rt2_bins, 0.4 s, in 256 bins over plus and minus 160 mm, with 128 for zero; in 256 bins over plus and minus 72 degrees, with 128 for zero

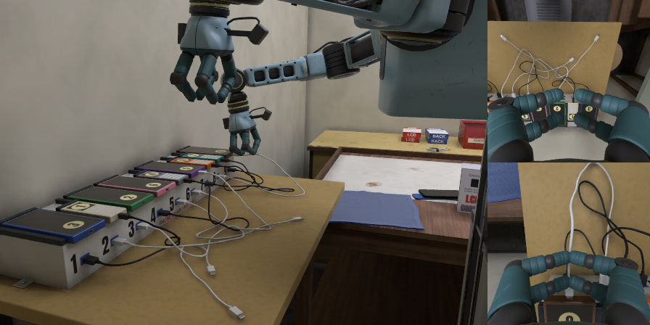R 489 -298 926, -19 -3 -98, -1 100 -3, 0, tips 19 -4 109, 19 6 110, -19 6 108, -19 -5 108. L 372 195 1128, 7 0 -100, -1 100 0, 12, tips 19 15 109, 19 -14 109, -19 -14 109, -19 14 109. Base. Camera 79 779 1199, 36 -90 -24, -93 -37 -1

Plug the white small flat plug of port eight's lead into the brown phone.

0 132 129 129 128 130 128 255 128 128 128 128 128 128 128 128 128 128 128 128 128 128 128 128 128 128 226 128 128 128 128 128 128 128 128 128 128 128 128 128 128 128
